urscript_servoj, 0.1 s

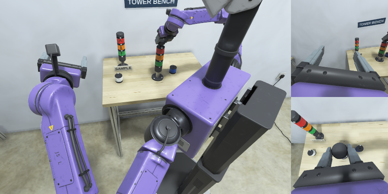R joints 148 52 66 126 55 112 55, 456 -217 1125, 56 -27 -78, -44 -90 0, 48. L joints 108 113 111 131 -39 -44 156, 424 329 1259, 83 -55 -7, -54 -77 -34, 94. Torso joints 689. Base. Camera -63 479 1541, 46 -52 -72, -72 -69 3
servoj([2.5761, 0.9126, 1.1516, 2.2056, 0.9601, 1.9616, 0.9607]) # right
rq_move(124) # right
servoj([1.8813, 1.9706, 1.9296, 2.2783, -0.6830, -0.7656, 2.7159]) # left
rq_move(0) # left
set_torso([0.689])
set_base([0.000, 0.000, 0.0000])

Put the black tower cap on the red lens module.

servoj([2.5626, 0.9174, 1.1461, 2.2220, 0.9488, 1.9503, 0.9818]) # right
rq_move(162) # right
set_base([0.000, 0.000, 0.0004])
